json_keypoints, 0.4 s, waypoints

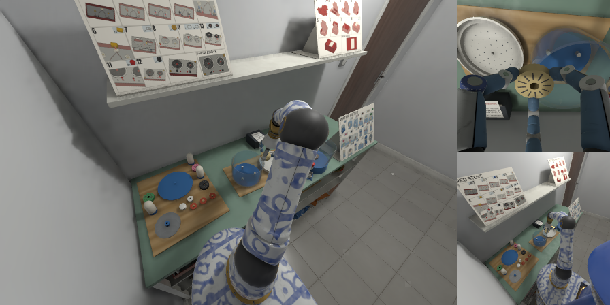R 421 -362 1043, 13 0 -99, 49 87 6, 48, tips 0 -31 146, 27 16 146, -29 16 147. Base. Camera 11 109 1623, 63 -36 -69, -50 -87 0
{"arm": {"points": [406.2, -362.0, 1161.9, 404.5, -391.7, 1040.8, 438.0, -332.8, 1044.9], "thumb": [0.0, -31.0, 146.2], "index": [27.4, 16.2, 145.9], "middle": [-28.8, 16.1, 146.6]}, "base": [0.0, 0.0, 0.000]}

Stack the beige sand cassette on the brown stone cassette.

{"arm": {"points": [344.1, -512.2, 1179.4, 346.0, -536.3, 1058.9, 372.4, -490.0, 1061.8], "thumb": [0.0, -21.4, 143.2], "index": [15.1, 10.7, 141.4], "middle": [-15.0, 8.5, 142.3]}, "base": [-0.1, -0.3, 0.000]}
